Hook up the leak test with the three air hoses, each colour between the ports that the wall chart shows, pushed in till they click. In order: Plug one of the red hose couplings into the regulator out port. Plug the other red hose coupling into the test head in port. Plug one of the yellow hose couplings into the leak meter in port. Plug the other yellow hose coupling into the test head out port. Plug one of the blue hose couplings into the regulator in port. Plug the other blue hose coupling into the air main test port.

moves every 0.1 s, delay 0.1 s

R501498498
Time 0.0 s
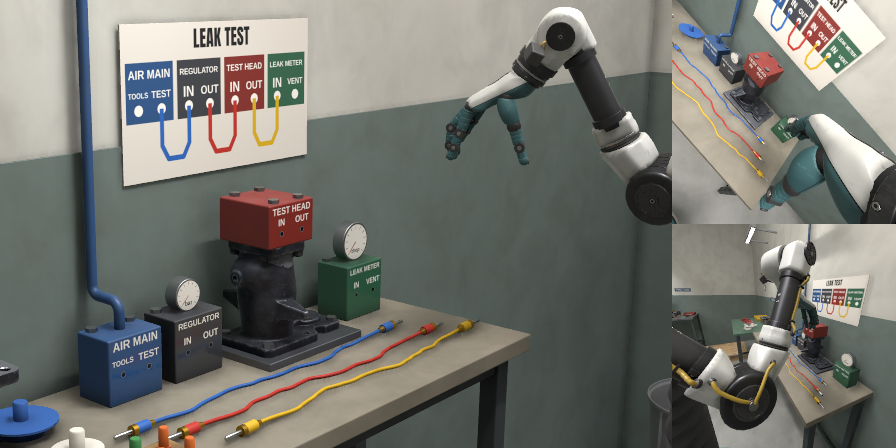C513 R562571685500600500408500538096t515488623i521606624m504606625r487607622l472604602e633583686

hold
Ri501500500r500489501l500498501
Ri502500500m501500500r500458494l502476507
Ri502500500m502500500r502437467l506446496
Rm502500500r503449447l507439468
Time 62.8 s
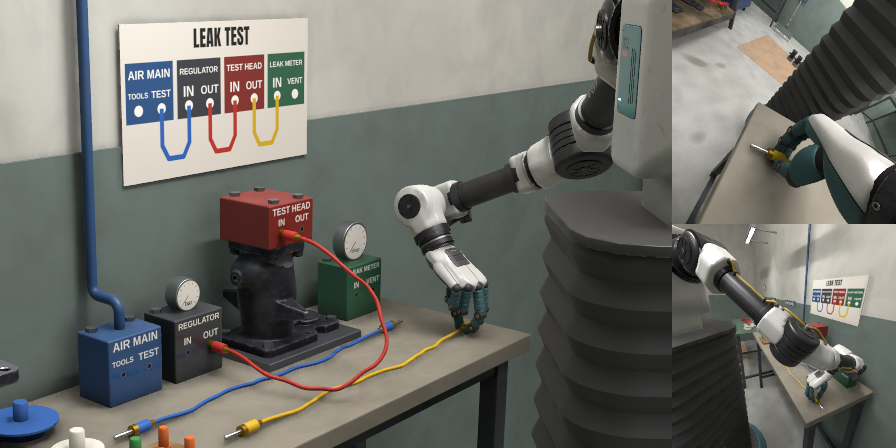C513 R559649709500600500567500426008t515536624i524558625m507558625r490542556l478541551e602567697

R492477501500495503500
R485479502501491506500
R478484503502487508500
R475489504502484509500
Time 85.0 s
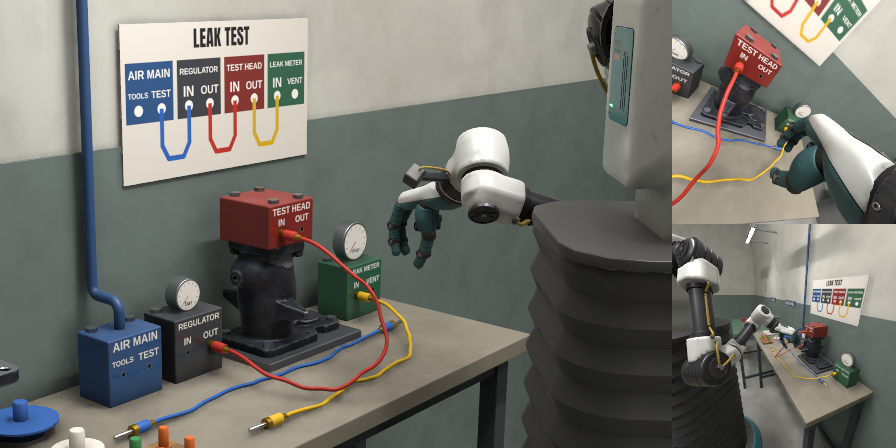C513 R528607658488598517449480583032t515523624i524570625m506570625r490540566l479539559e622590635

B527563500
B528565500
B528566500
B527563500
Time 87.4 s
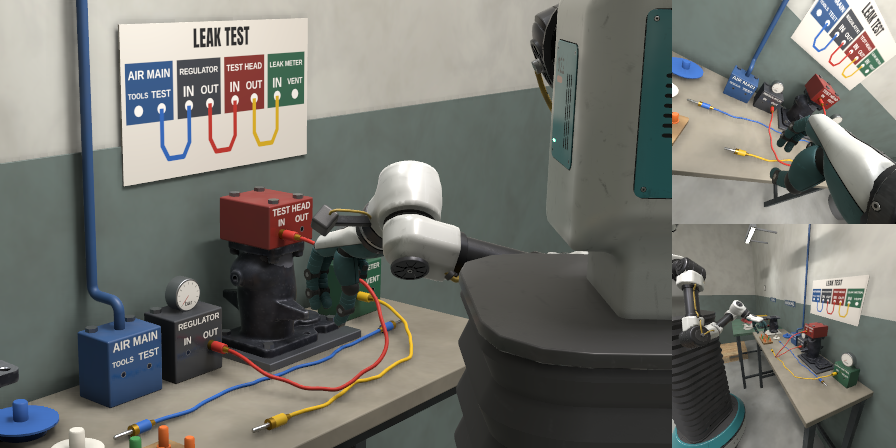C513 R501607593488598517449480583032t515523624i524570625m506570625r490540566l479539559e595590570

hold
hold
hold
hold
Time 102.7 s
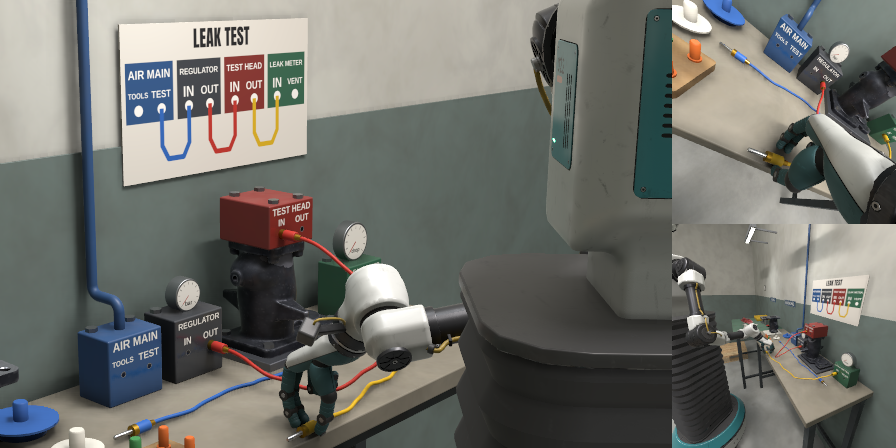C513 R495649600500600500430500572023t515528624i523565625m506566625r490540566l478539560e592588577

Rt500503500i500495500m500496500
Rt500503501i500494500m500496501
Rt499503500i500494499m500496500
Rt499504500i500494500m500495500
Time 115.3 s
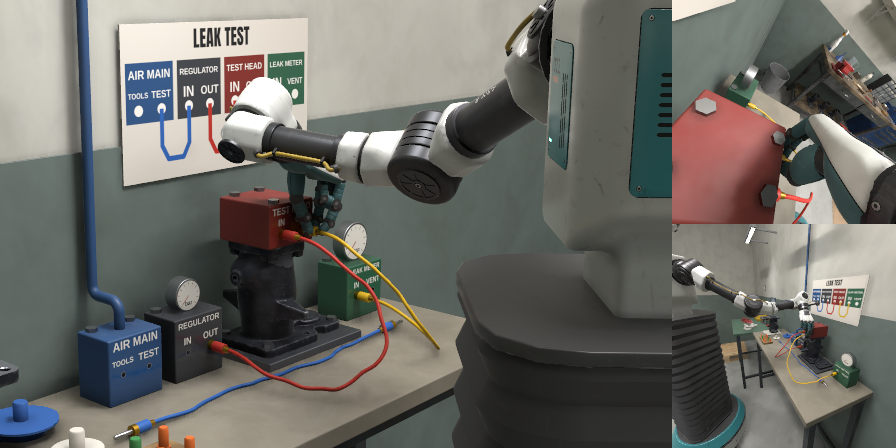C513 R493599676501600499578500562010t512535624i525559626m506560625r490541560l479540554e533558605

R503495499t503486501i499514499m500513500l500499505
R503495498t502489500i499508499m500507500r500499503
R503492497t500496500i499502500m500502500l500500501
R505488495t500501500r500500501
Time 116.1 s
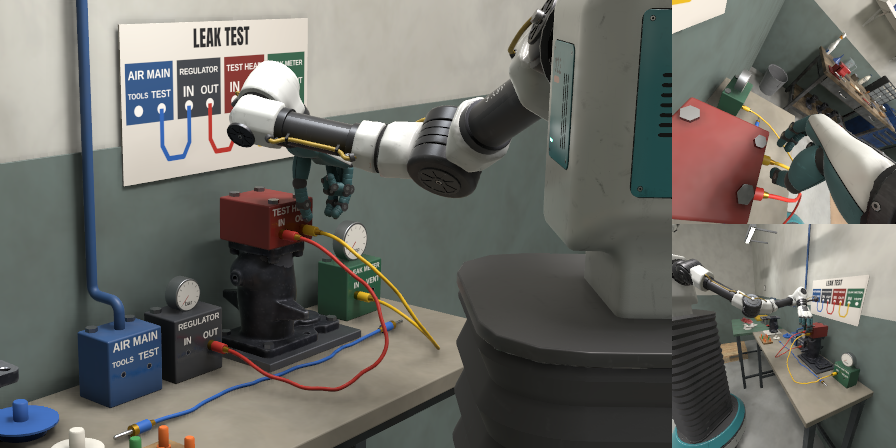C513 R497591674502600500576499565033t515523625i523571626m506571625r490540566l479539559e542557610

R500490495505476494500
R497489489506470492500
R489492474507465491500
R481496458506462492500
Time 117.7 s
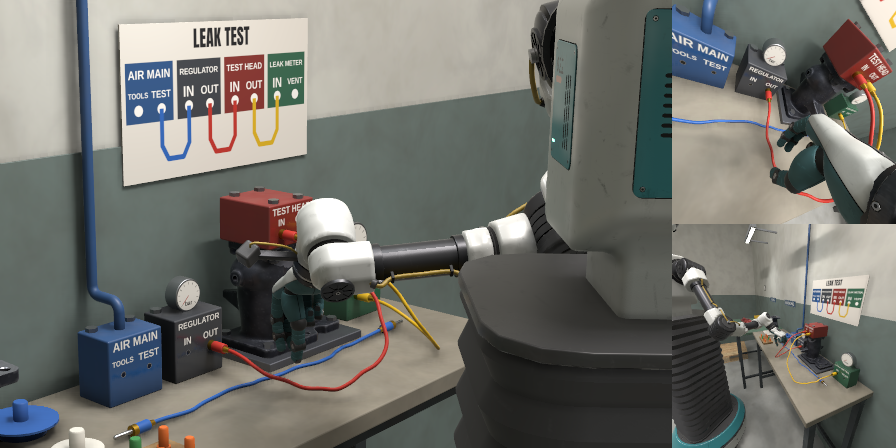C513 R487633624501600501466499594033t515523625i523571626m506571625r490540566l479539559e577580594

hold
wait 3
R498499500
hold
hold
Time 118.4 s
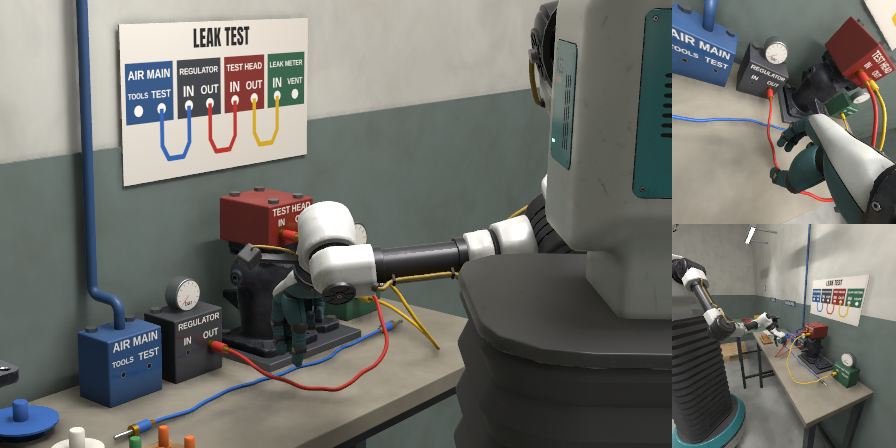C513 R487633625501600501466499594033t515523625i523571626m506571625r490540566l479539559e576581594

hold
B500500501
B502497509
B506493525
B511488542
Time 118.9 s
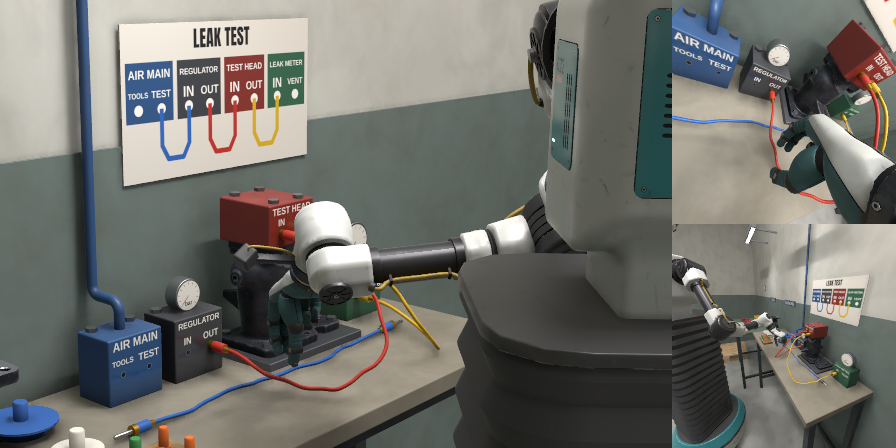C513 R483633623500600501463499593033t515523625i523571626m506571625r490540566l479539559e572580595

B514484556
B517481565
B518480570
B517480567
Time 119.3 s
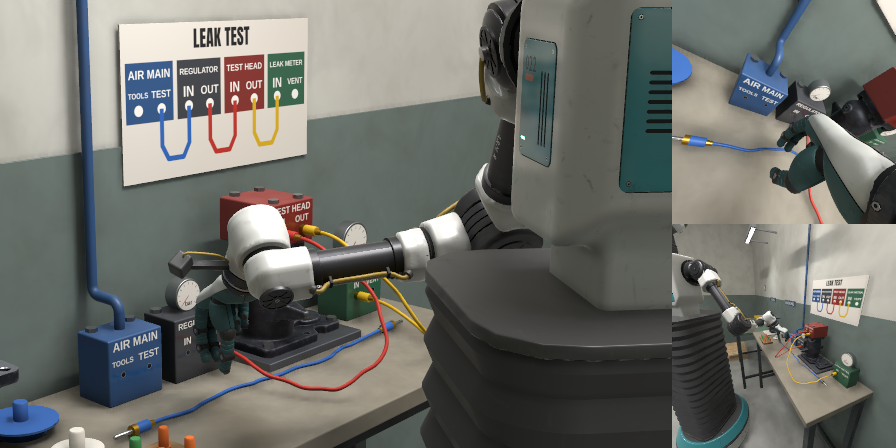C513 R454633613501600501447499585033t515523625i523571626m506571625r490540566l479539559e547581601

B515482561
B512487547
B508492531
R502497497500500500500 B503496514
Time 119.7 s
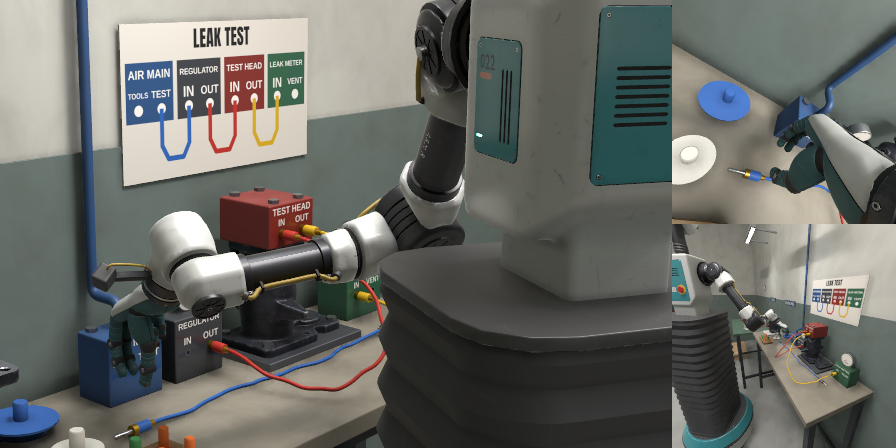C513 R432633601501600501436499576033t515523625i523571626m506571625r490540566l479539559e528581603

hold
hold
hold
hold
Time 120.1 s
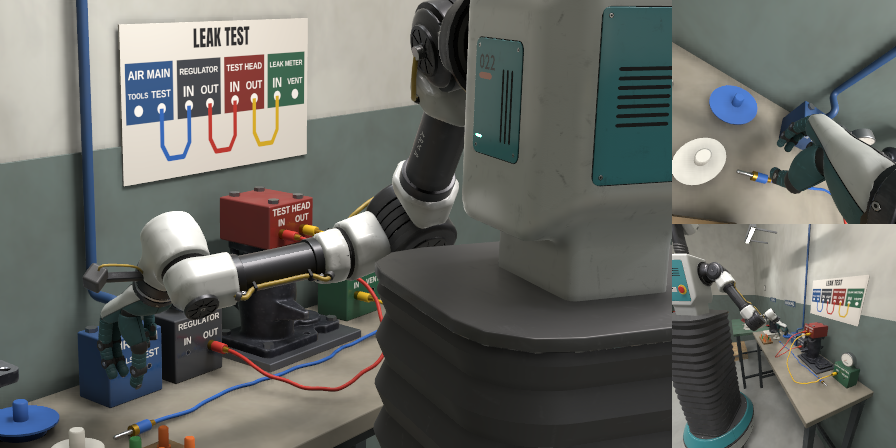C513 R433633600501600501435499576033t515523625i523571626m506571625r490540566l479539559e527581603

hold
hold
hold
hold
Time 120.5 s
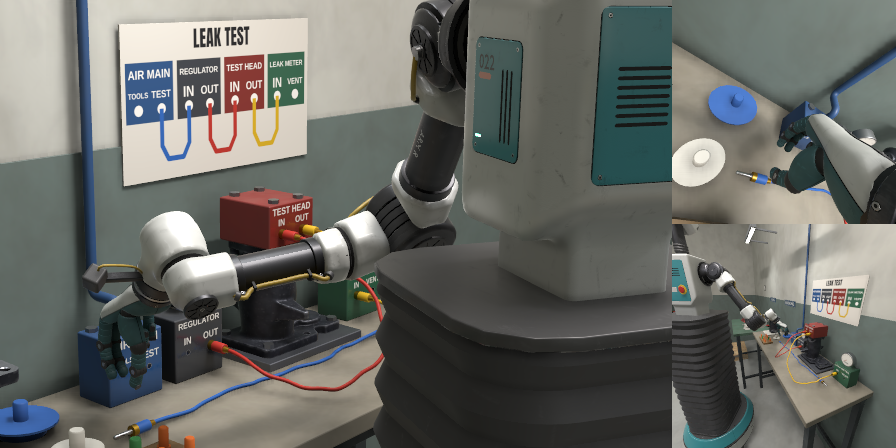C513 R432633600501600501435499576033t515523625i523571626m506571625r490540566l479539559e527581603

R505504498500499500500t500502500i500499500m500499500
R509511497t500501500
R514520495499498500500m500499500
R515524494499497501500
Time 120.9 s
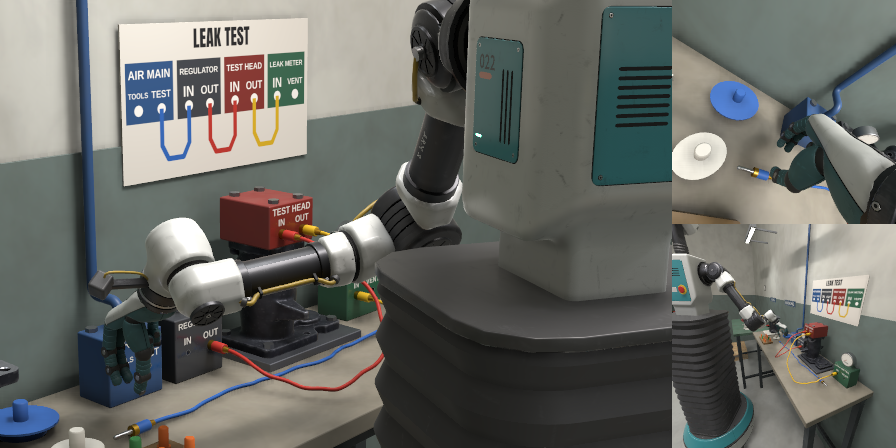C513 R435637600501600501434500575031t516525625i523570625m506570625r490540566l479539559e530582602

R512525496
R507523497500499500500
R502520498
R500515498
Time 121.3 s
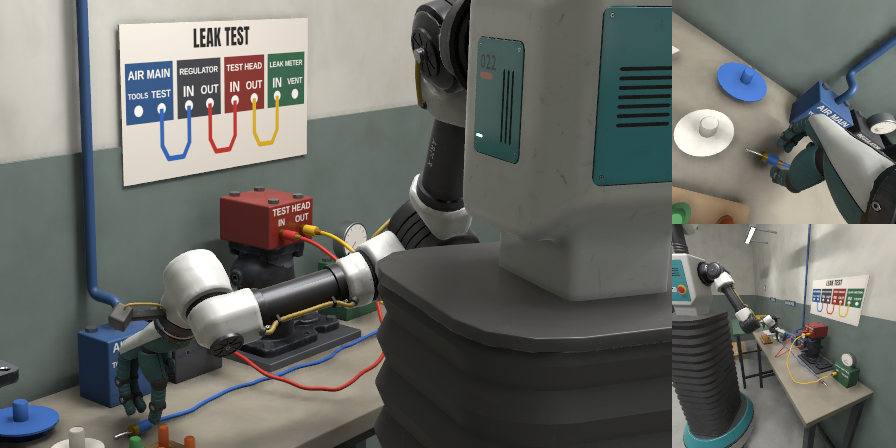C513 R439647599500600500432500574030t516525625i523570625m506570625r490540566l479539559e534586597

R499508499
R500503499
hold
hold
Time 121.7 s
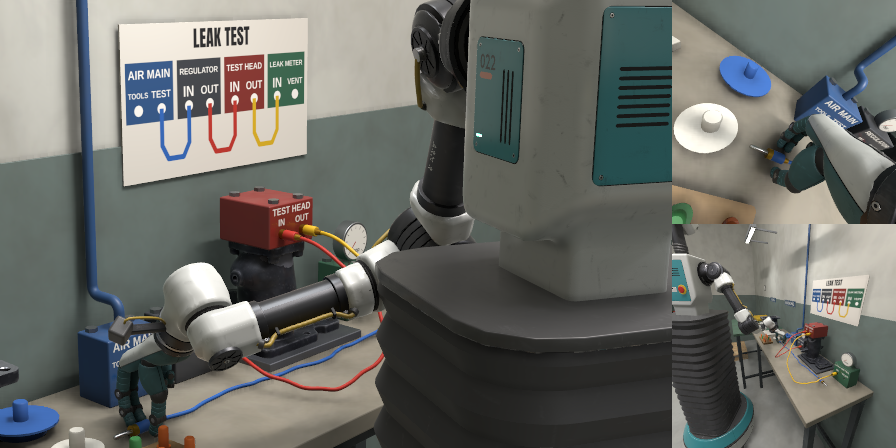C513 R439649598500600500432500574030t515525624i523570625m506570625r490540566l479539559e534587596

R500500499500500500500t500505500i500495500m500495500
R499499498
R500500498t500505500i500494500m500495500
Rt500506500i500494500m500495500
Ri500494500m500495500
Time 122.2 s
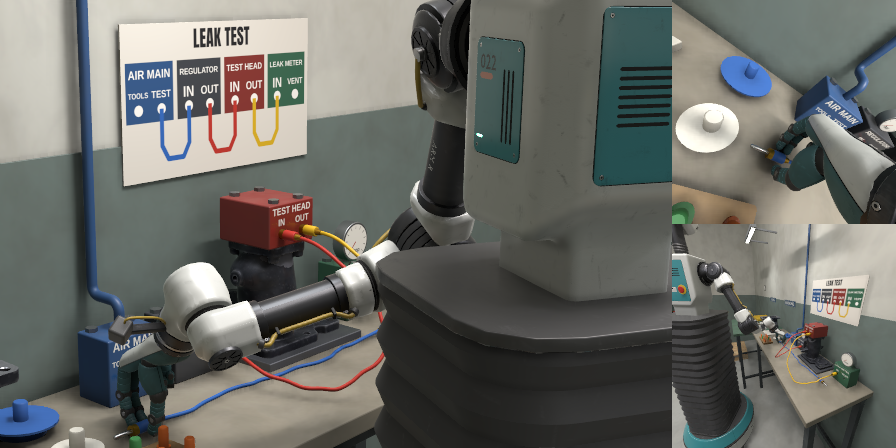C513 R439649598500600500432500573021t515528625i523564626m506564625r490540566l479539559e534587596

Rt500506500i500494500m500495500
Rt500507500i500494500m500495500
Rt500507500i500494500m500495500
Rt501511497i499495498m500496498
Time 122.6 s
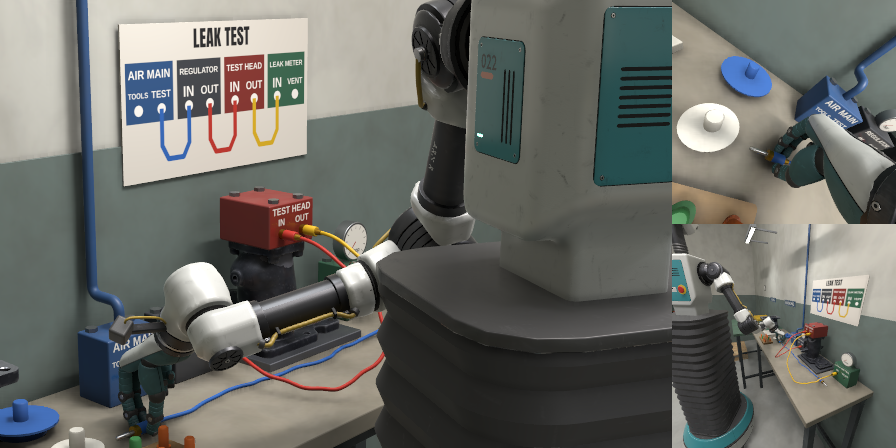C513 R439649598500600500432500573013t515531626i524558626m506559626r490540566l479539559e534587596

Rt503530487i497487494m499488493r500501498l500500498
Rt506545475i496479489m498481488r500500497l501500497
Rt508548471i495476488m498479487r500500497
Rt508546472i497475487r500500497l501501497
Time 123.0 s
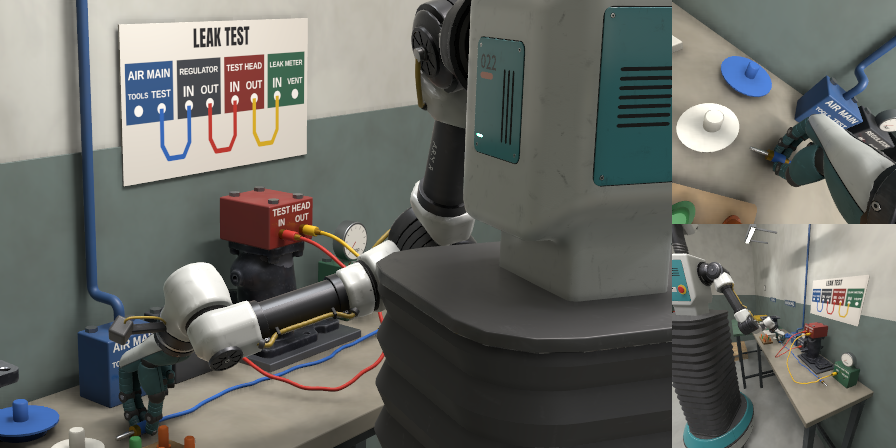C513 R439649598500600500432500573009t515534625i521557626m508557625r490540564l479539557e534587596

R500498499m497479487r500500497
R500491499t507547471i495474487m497477487r500500497l500500498
R500483500500501500500t506544474i496475488m498478488r500500497l500500498
R502478504500505500500t505538481i497479491m499482491l500500498
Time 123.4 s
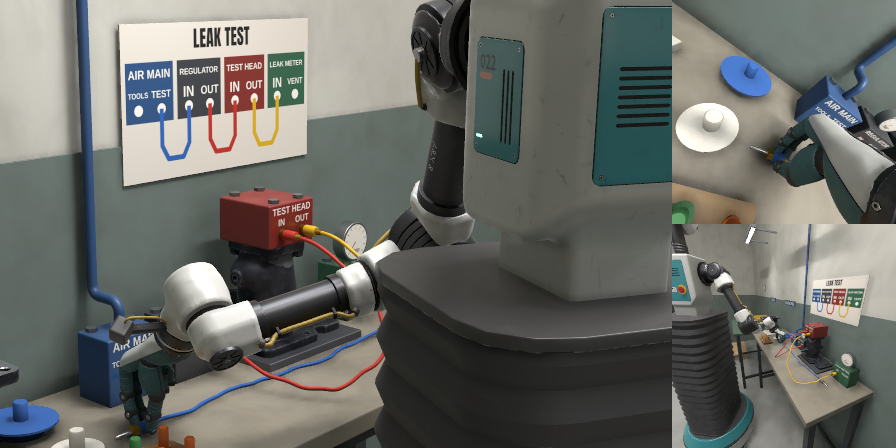C513 R439648598500600500432500574008t515535624i523557626m506558625r490540560l479540554e534585597

R506480509499510499500t505536482r500501497l500501498
R509486513498515499500l500501498
R510492516497518498500
R511496516497520498500r499501499l500501499
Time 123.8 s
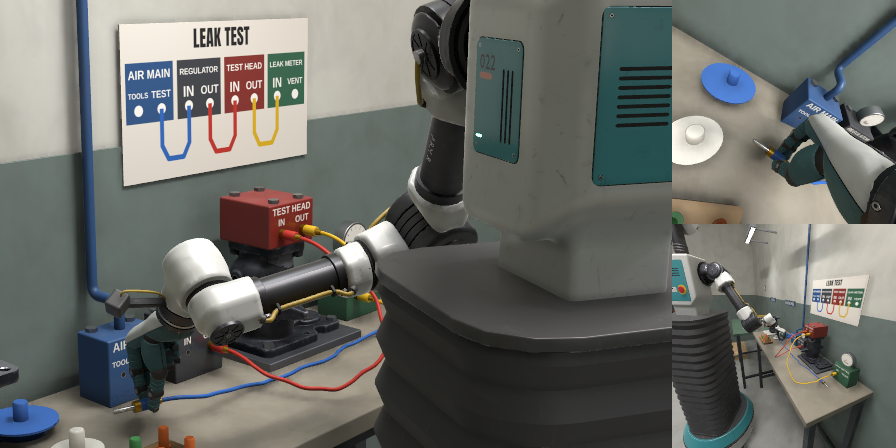C513 R441641602501600498444502583008t518535624i517559626m505555625r490541557l478541552e533580604

R512497516498520498500
R512497515498520499500
R511496514499520499500m500485492r500501499
R511496514499520499500
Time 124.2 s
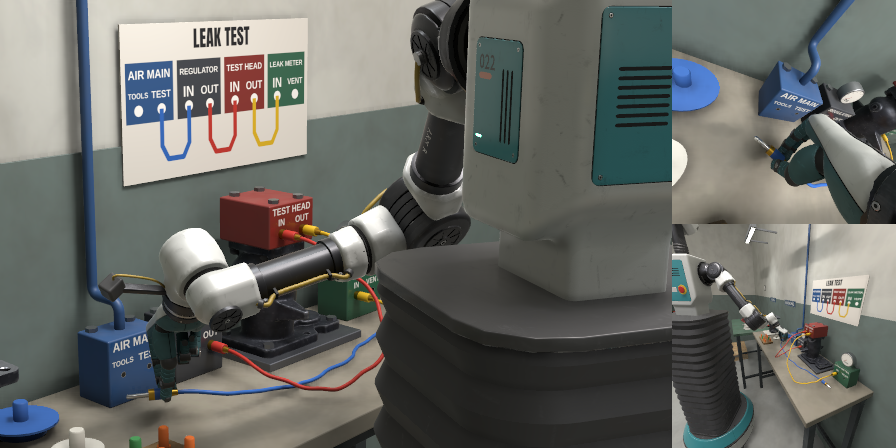C513 R446641609501600494469506595007t519535624i517559626m505555624r490542557l478542551e531576608

R510497513499520498500
R511497513499520498500
R510497513500520499500
R511496513501520499500t500537481i504476490r500501500
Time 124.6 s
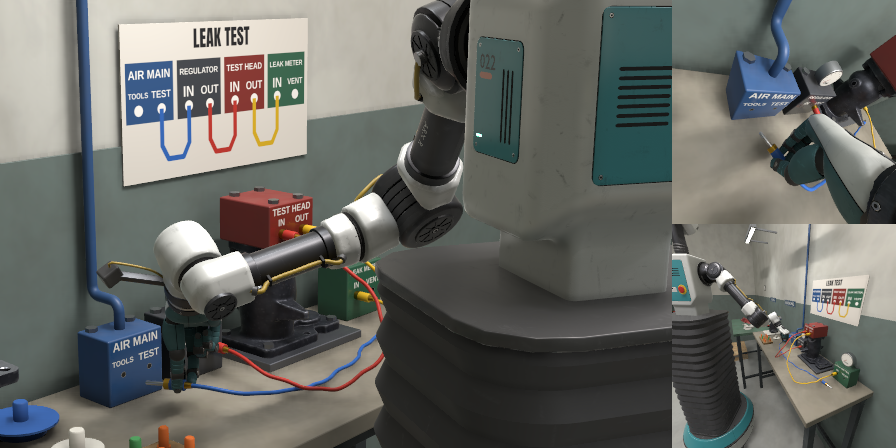C513 R450640615501600492497508600005t521536624i515560626m502551623r490542556l478542551e528573611

R510496513501520499500
R511496512501520499500t500538480i502475489m503488493
R511496512501519499500t499539479i498474489
R511496512502520499500t498540478i496474488m502486491
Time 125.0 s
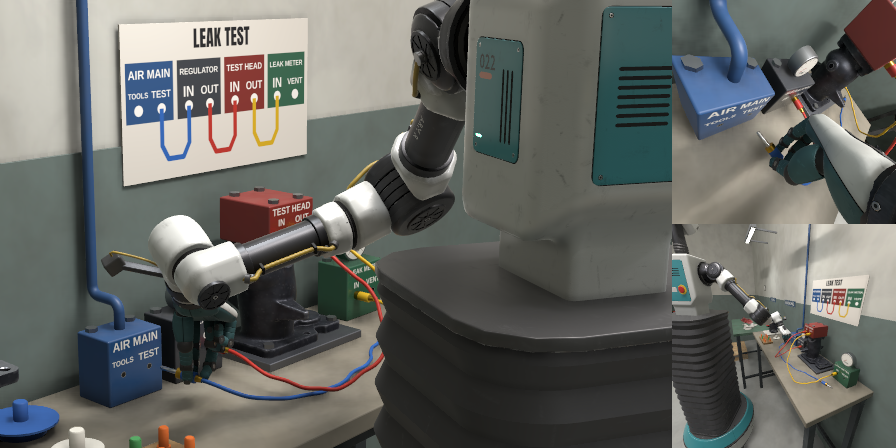C513 R454639620500600493524507597006t523536624i525560627m506553624r490543556l478542551e526570614

R511496513502520498500t499545474i492472487m497482488
R512497513502520499500t499547471i493470485m497480487
R513497514502520499500i494469485
R512498512502520499500
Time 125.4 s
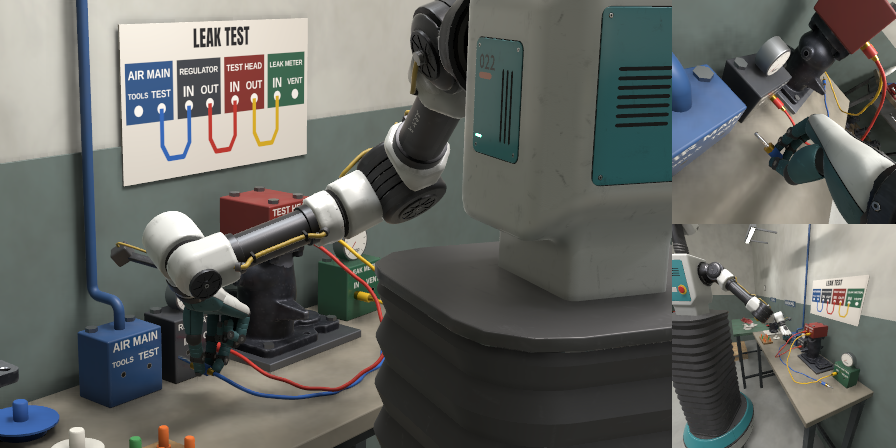C513 R459638626499600496550504587006t523536624i525560627m506553624r490543556l478542551e523566616

R512499512503519499500
R511501511503518499500
R507501511502516499500
R499500511501510500500
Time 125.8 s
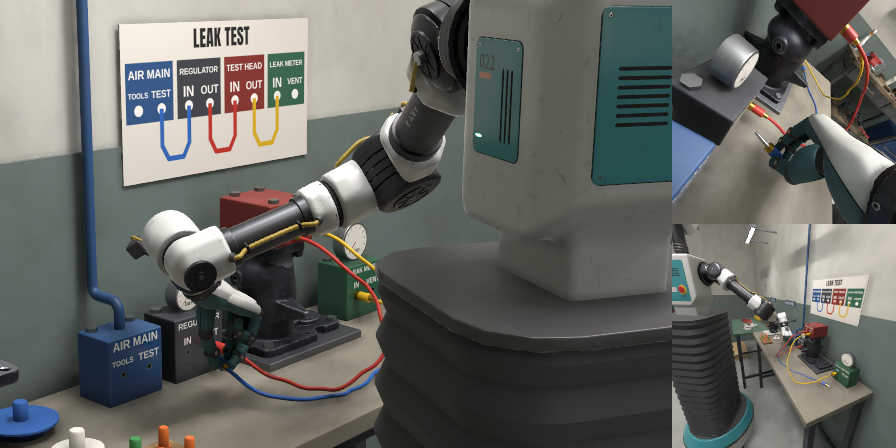C513 R463639631500600500570500571006t523536624i524560627m506553624r490543556l478542551e521564617

R492498511
R492498507
R495498503
R498498500
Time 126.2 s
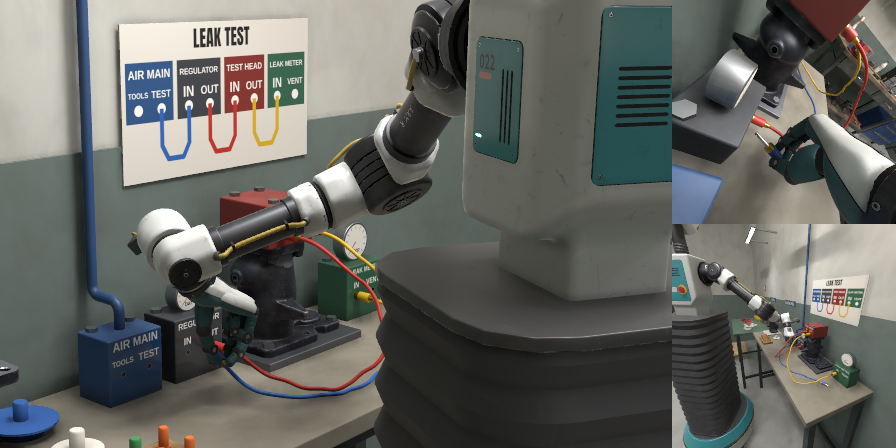C513 R461639635500600500575500567006t523536624i524560627m506553624r490543556l478542551e519566615

R499498500
hold
hold
hold
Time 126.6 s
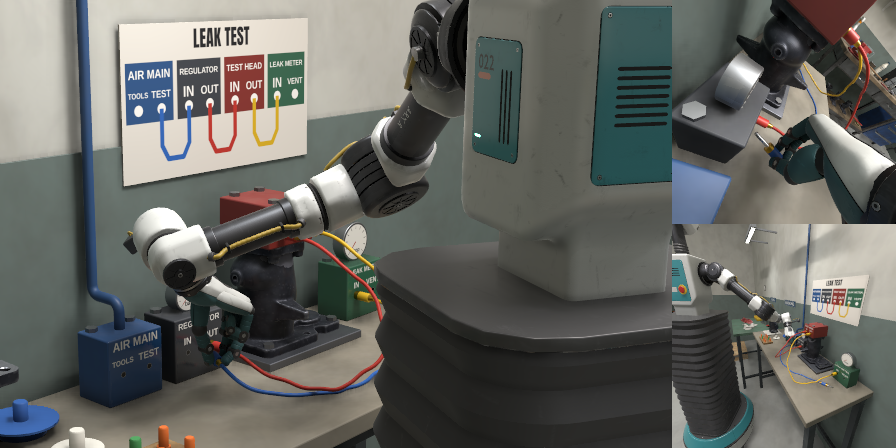C513 R460639635500600500574500567006t523536624i524560627m506552624r490543556l478542551e519566615

Rt500548470
hold
hold
hold
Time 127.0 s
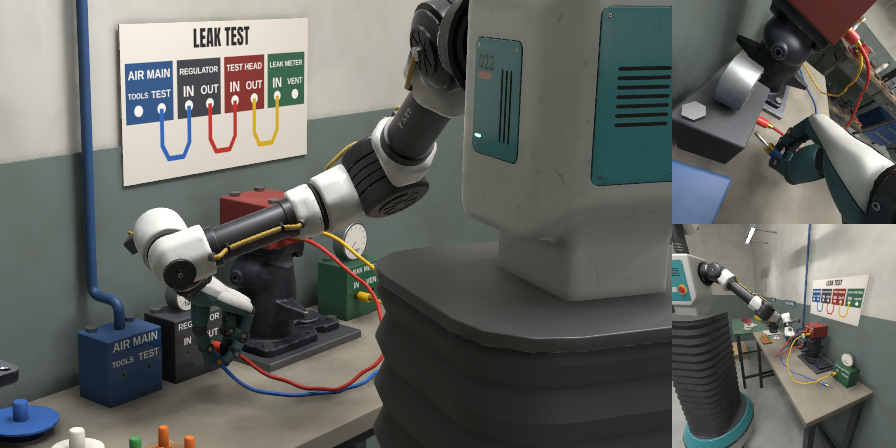C513 R460639635500600500574500567005t523536624i524560627m506552624r490543556l478542551e519566615

hold
hold
hold
hold
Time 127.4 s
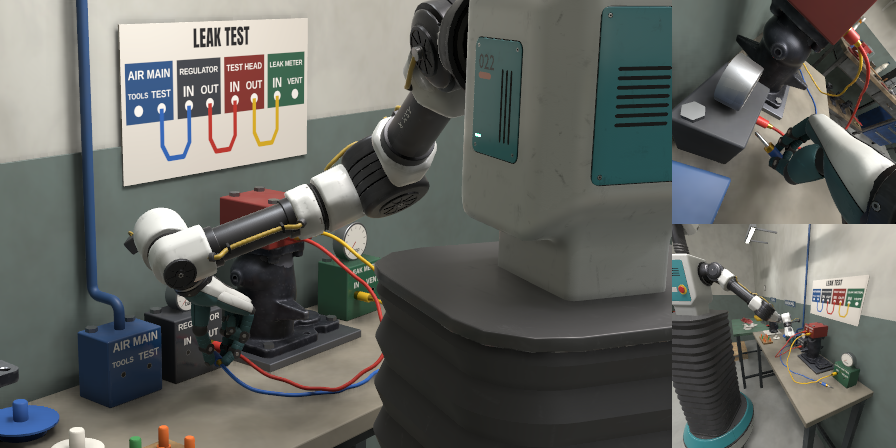C513 R460639635500600500574500567005t523536624i524560627m506552624r490543556l478542551e519566615

hold
hold
hold
hold
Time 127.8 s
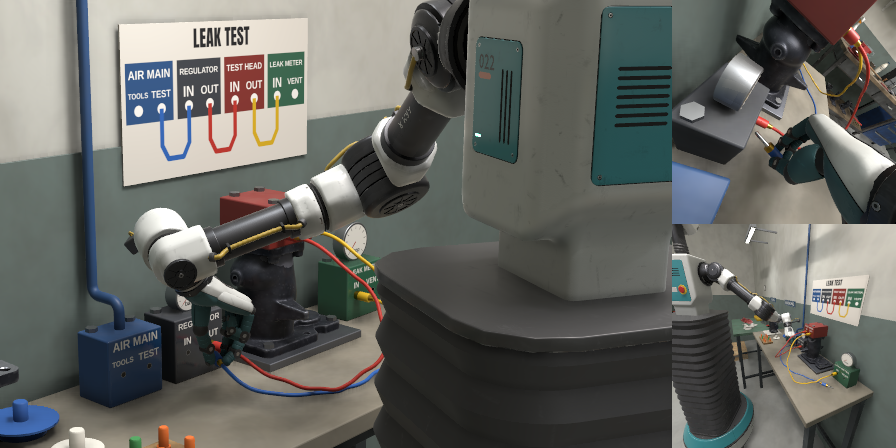C513 R460639635500600500574500567005t523536624i524560627m506552624r490543556l478542551e519566615

hold
hold
hold
hold
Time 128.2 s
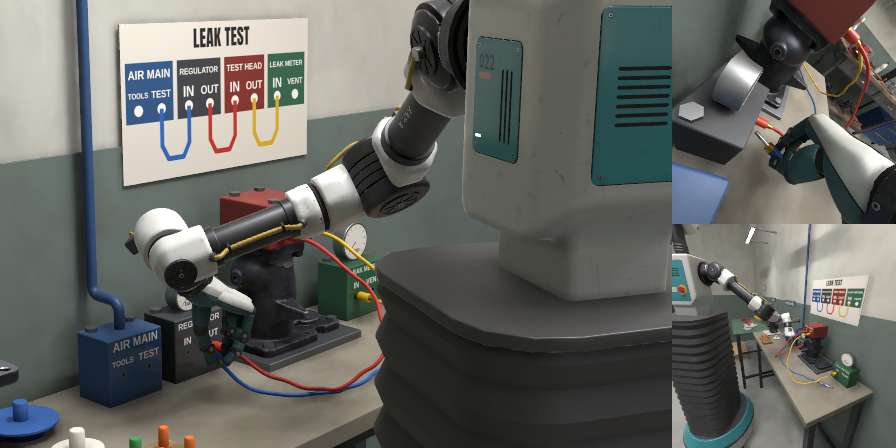C513 R460639635500600500574500567005t524536624i524560627m506552624r490543556l478542551e519566615

hold
hold
hold
hold
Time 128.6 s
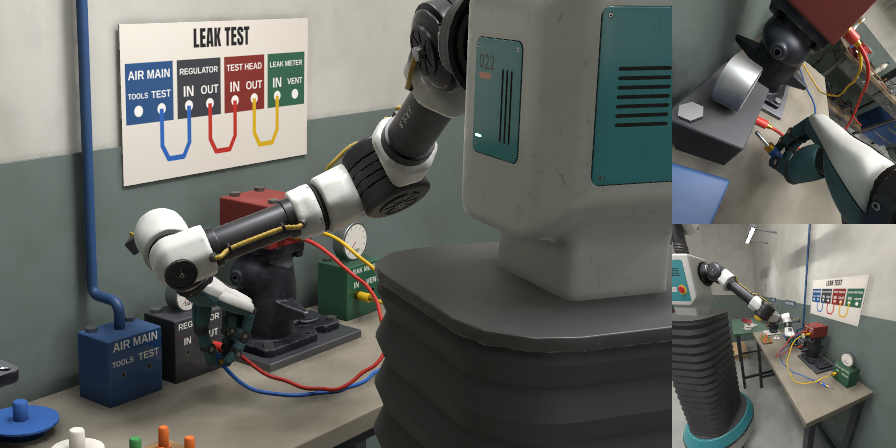C513 R460639635500600500574500567005t524537624i524561627m506553624r490543556l478542551e519566615

hold
hold
hold
hold
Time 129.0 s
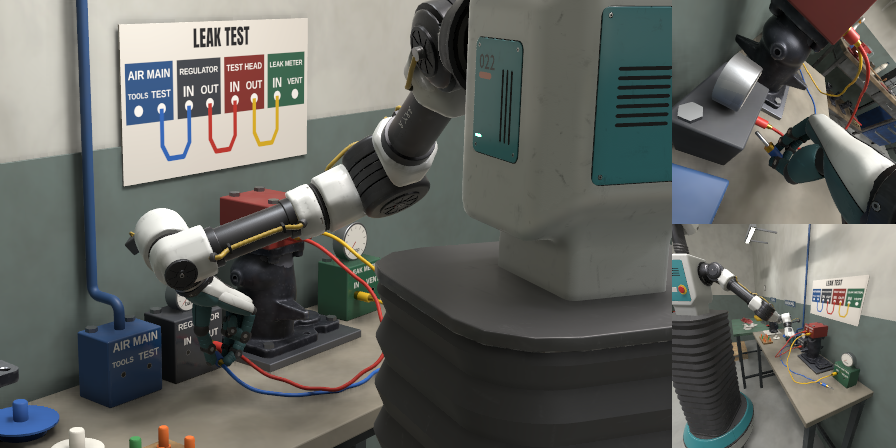C513 R460639635500600500574500567005t524537624i524561627m506553624r490543556l478542551e519566615

hold
hold
hold
hold
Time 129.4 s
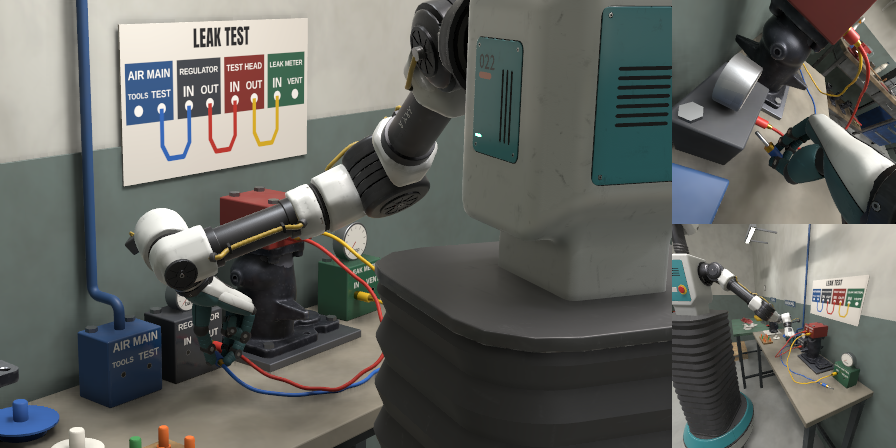C513 R460639635500600500574500567005t524537624i524561627m506553624r490543556l478542551e519566615

hold
hold
hold
hold
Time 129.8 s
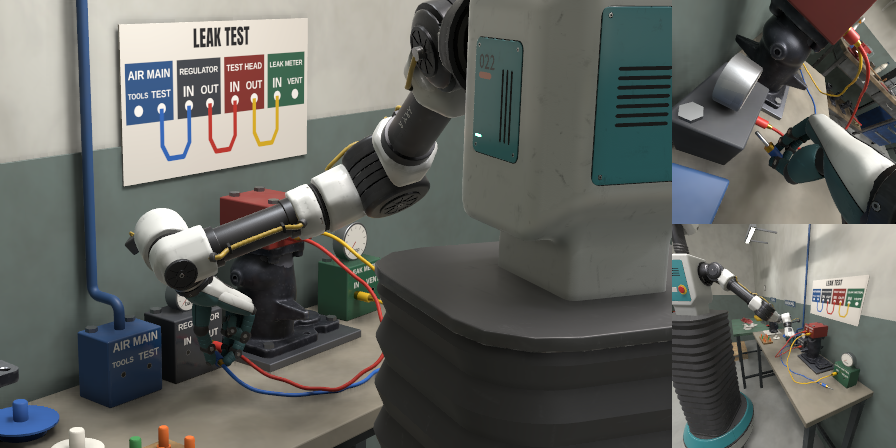C513 R460639635500600500574500567005t524537624i524561627m506553624r490543556l478542551e519566615

hold
hold
hold
hold
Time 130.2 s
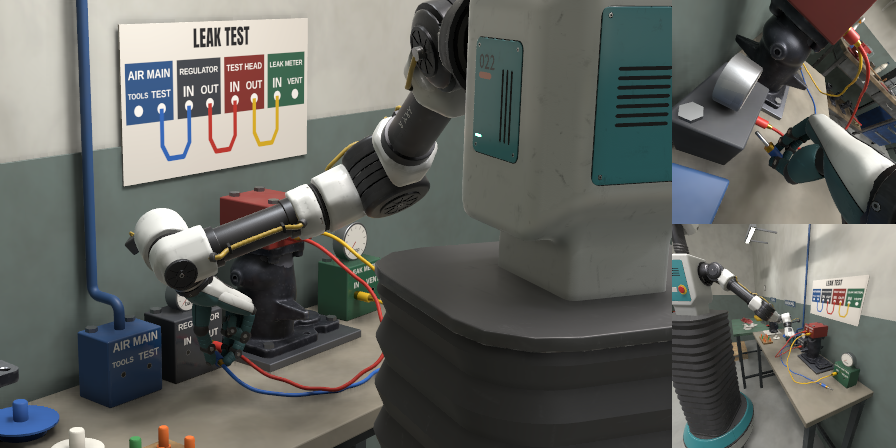C513 R460639635500600500574500567005t524537624i524561627m506553624r490543556l478542551e519566615

hold
hold
hold
hold
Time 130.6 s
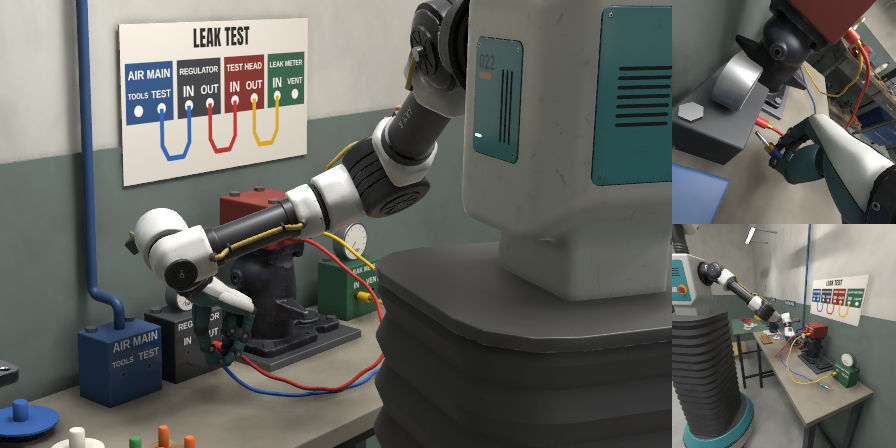C513 R460639635500600500574500567005t524537624i524561627m506553624r490543556l478542551e519566615

hold
hold
hold
hold
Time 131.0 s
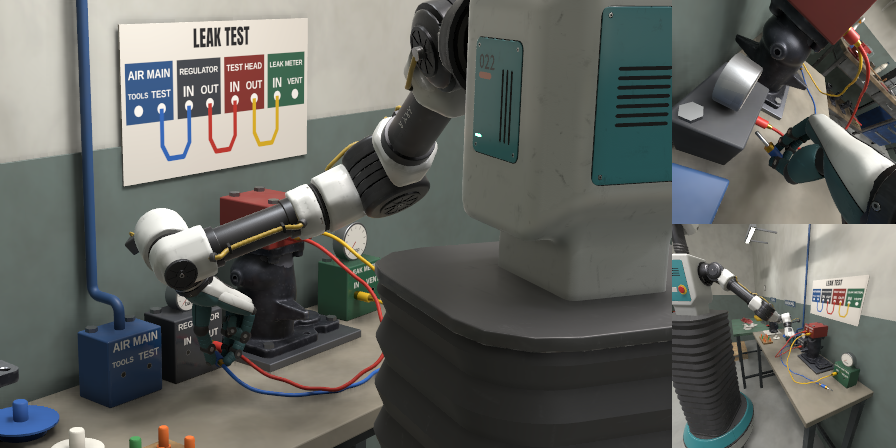C513 R460639635500600500574500567005t524537624i524561627m506553624r490543556l478542551e519566615

hold
hold
hold
hold
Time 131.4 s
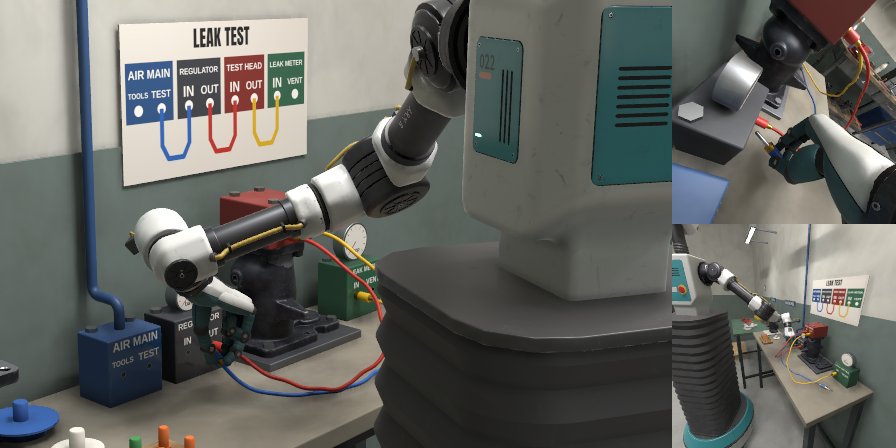C513 R460639635500600500574500567005t524537624i524561627m506553624r490543556l478542551e519566615

hold
hold
hold
hold
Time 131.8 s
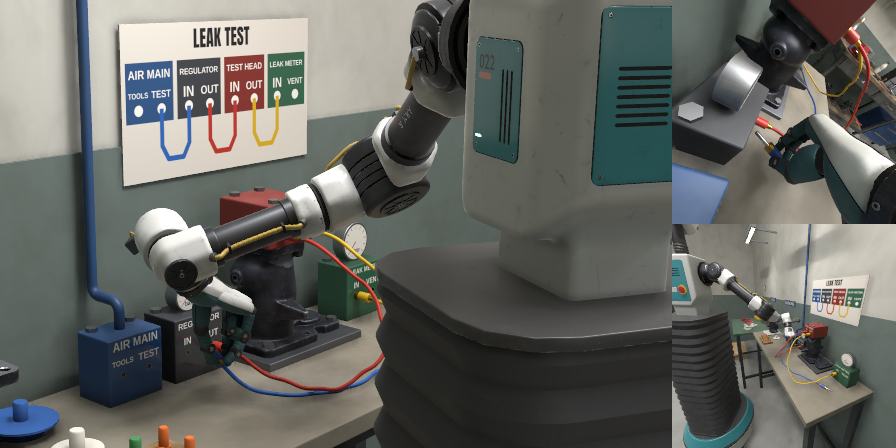C513 R460639635500600500574500567005t524537624i524561627m506553624r490543556l478542551e519566615

hold
hold
hold
hold
